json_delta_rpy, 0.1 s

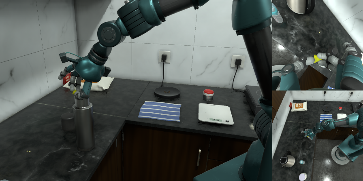R 459 484 281, 39 42 -82, 92 -8 39, 7, tips 0 -18 128, 35 78 145, 12 6 132, -12 8 131, -35 83 143. Camera -269 666 571, 81 -47 -36, -50 -87 1

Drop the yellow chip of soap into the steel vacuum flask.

{"arm": {"position": {"x": 8.0, "y": -9.9, "z": 3.1}, "rotation": {"roll": 1.4, "pitch": 1.1, "yaw": -3.6}, "grip": 0.00, "little": {"little_x": 0.0, "little_y": -1.5, "little_z": 0.1}}}
